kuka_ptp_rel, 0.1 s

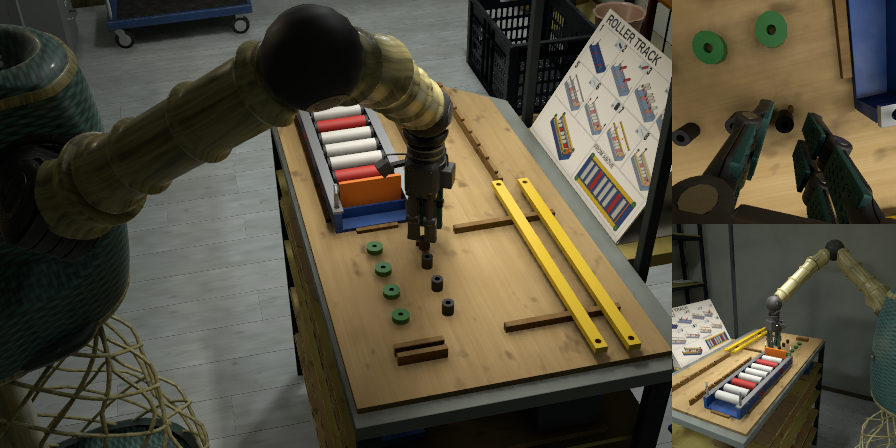R joints 140 39 24 115 -62 -53 -90, 665 -288 64, 0 -1 -100, 71 70 0, 32. Torso joints 627. Base. Camera 12 -1339 989, 33 73 -60, 89 -45 -5

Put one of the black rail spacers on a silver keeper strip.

PTP_REL {A1 -0.45, A2 -0.17, A3 -0.14, A4 0.05, A5 -0.32, A6 0.53, A7 0.26}
